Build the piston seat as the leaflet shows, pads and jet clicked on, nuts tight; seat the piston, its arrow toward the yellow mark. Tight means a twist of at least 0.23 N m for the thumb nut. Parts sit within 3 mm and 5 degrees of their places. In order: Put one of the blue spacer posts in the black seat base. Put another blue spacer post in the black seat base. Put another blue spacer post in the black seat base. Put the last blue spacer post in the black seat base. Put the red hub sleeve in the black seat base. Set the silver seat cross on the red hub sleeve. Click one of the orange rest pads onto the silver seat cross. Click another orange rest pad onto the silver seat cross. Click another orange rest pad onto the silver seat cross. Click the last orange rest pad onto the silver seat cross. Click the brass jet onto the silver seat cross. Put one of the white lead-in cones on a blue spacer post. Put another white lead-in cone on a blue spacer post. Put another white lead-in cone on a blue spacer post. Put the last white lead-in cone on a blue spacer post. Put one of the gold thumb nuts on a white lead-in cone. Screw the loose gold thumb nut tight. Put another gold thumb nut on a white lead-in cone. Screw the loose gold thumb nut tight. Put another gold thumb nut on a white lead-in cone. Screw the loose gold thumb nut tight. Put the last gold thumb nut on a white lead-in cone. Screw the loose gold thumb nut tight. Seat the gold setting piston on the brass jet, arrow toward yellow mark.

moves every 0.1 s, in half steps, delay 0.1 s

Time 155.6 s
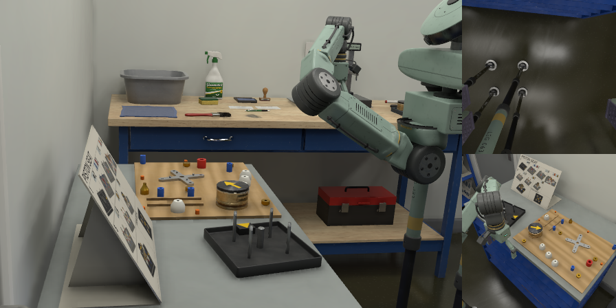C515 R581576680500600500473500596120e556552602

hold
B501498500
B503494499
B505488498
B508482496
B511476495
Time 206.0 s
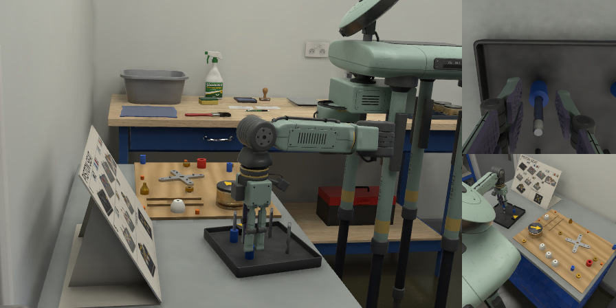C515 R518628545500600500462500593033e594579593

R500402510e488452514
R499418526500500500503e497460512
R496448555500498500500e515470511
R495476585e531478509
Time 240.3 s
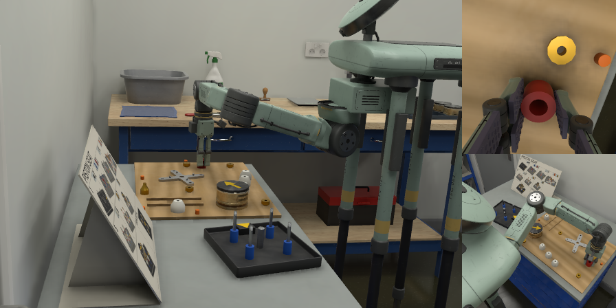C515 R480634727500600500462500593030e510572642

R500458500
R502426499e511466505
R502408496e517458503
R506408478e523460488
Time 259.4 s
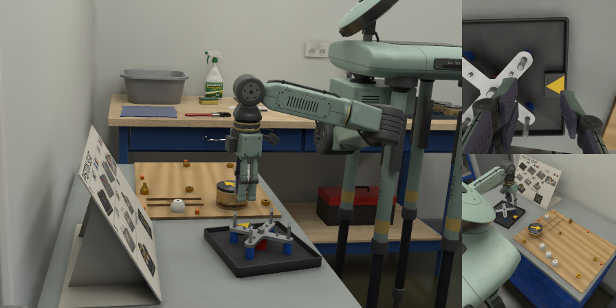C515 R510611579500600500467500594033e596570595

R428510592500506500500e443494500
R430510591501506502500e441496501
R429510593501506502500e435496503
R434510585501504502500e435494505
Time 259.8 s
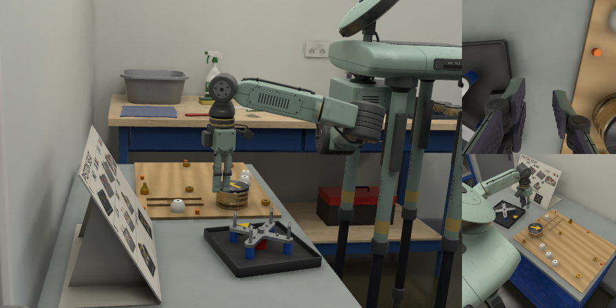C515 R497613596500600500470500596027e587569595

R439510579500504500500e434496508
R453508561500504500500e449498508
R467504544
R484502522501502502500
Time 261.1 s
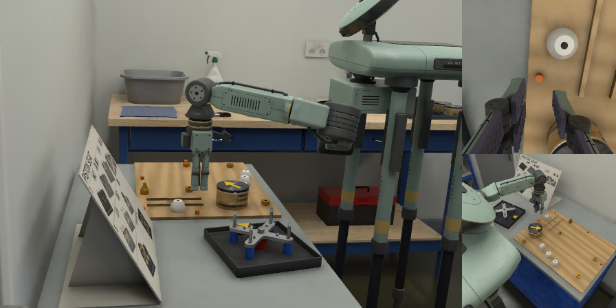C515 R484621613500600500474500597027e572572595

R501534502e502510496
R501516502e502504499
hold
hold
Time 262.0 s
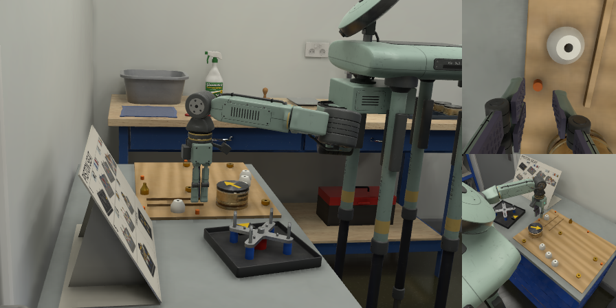C515 R484628613500600500474500597027e572574595

R500542500
R498542501
R500530500
R502518499
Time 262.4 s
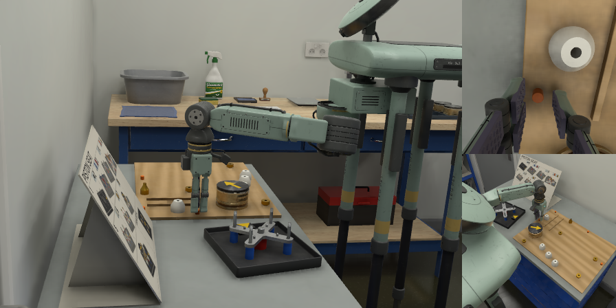C515 R484635613500600500474500596027e572577594

R500508500
hold
hold
R500500500500500500473
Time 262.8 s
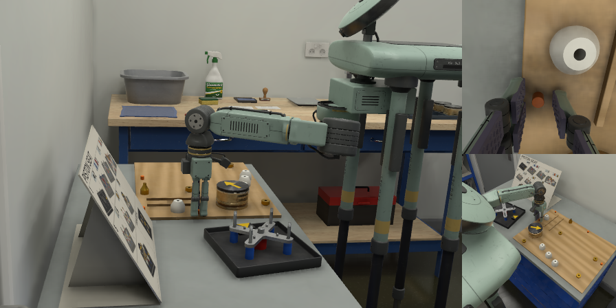C515 R484637613500600500474500597027e572579594

hold
hold
hold
hold
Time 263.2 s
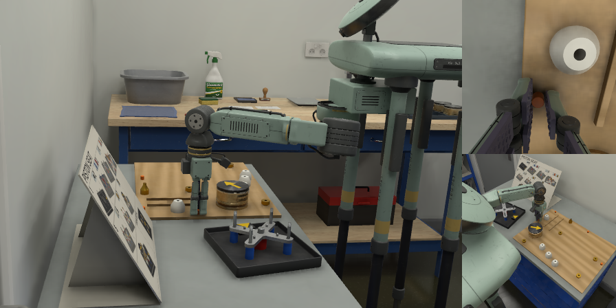C515 R484637613500600500474500597010e572579594

hold
hold
hold
R500480500e498484504
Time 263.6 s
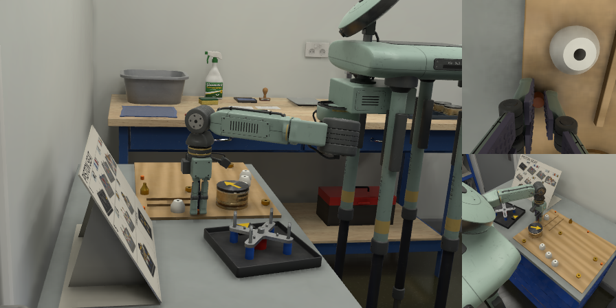C515 R484637613500600500474500597009e572579594

R500454500e502472506
R500424497e500462510
R503408493e501458512
R510412483e510462510
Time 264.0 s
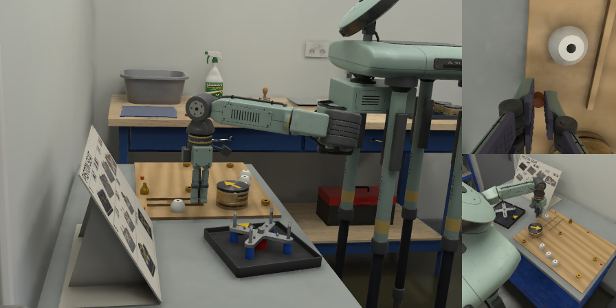C515 R484626612500600500474500597009e573574595

R517434473502496499500e515472507
R522460462502482499500
R526480454500470500500
R534494441499462498500
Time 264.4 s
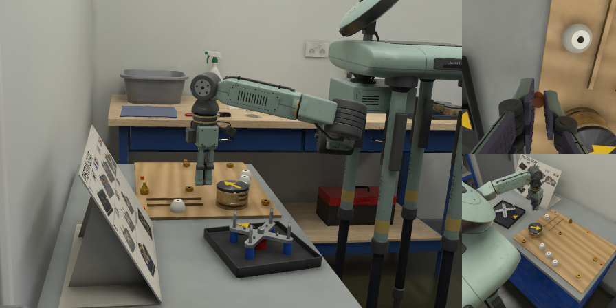C515 R489614605500600500463500593009e577568596

R543498429499460498500e546494499
R547500421500458500500e549494499
R546500420500460500500e544496500
R546502420500460500500e542500499
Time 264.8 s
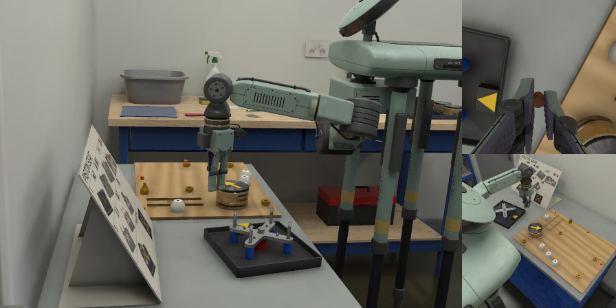C515 R498613590500600501439500579009e586567596

R547502419499460498500e537500500
R547500419497460500500e536500501
R546500420497460500500e528500502
R547502419500460500500e527500503
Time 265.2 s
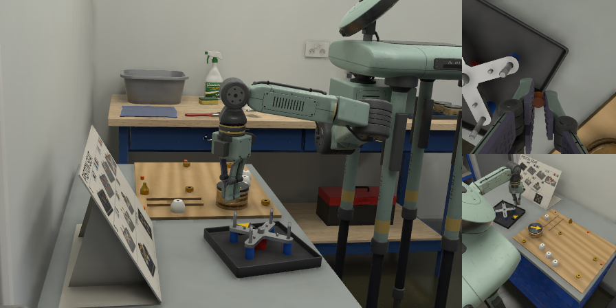C515 R507613574500600500419500558009e594567596

R547502419500460500500
R547500421500462500500
R545500425497462500500
R537500439497468500500e508498501
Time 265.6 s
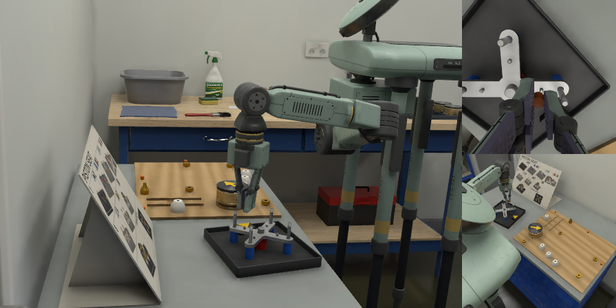C515 R516614559500600501407500537009e597568596

R526500454499478498500e504498502
R514500475499488498500e498494501
hold
hold
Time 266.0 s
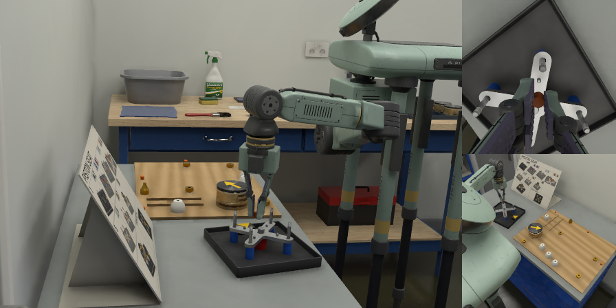C515 R521614551501600500403501523009e597567596

hold
R500520500
R498542501501500502500
R498554501
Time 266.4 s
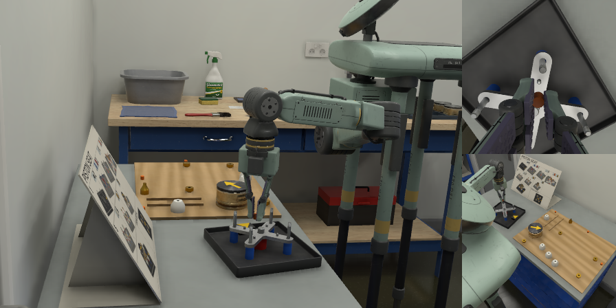C515 R521616551501600500403501523009e598568596

R498550501
R500538500
R500528500
R500522500
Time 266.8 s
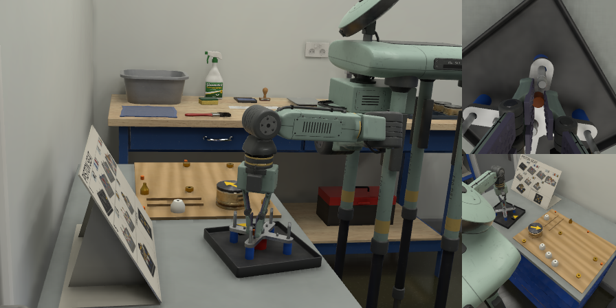C515 R521626551500600500403500523009e599574594

R500518500e502504499
R500514500
hold
hold
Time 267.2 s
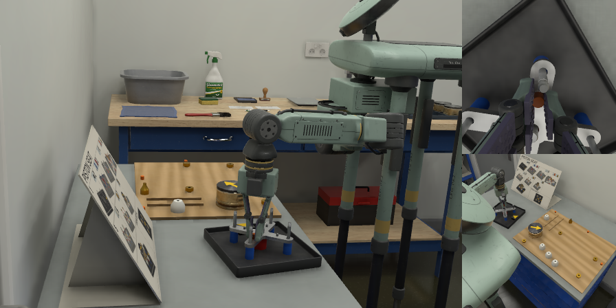C515 R521627551500600500403500523009e600574594

R500508500
R500502500
R500496500
R500492500
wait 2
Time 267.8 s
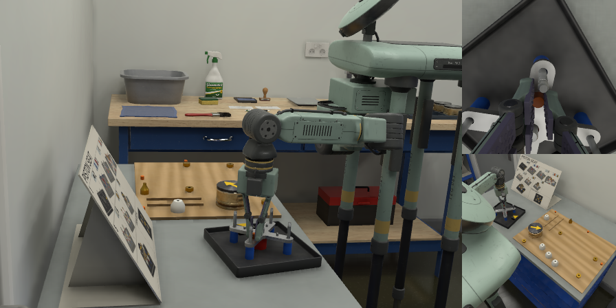C515 R521627551500600500403500523009e600574594

hold
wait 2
R499498498
hold
hold
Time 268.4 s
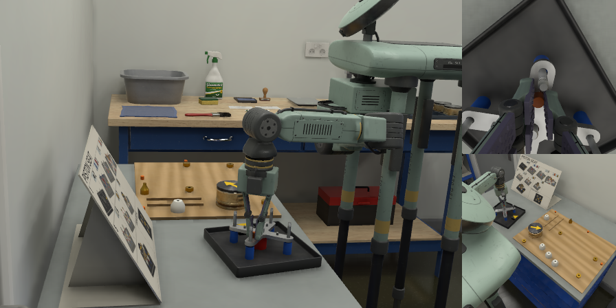C515 R521626551500600500403500523009e599574594

R499502498
R499504498500500500516
hold
R500502500
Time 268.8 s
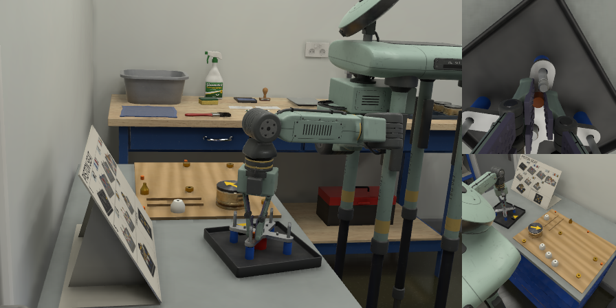C515 R521626551500600500403500523012e599574594

hold
hold
hold
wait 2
R500480500
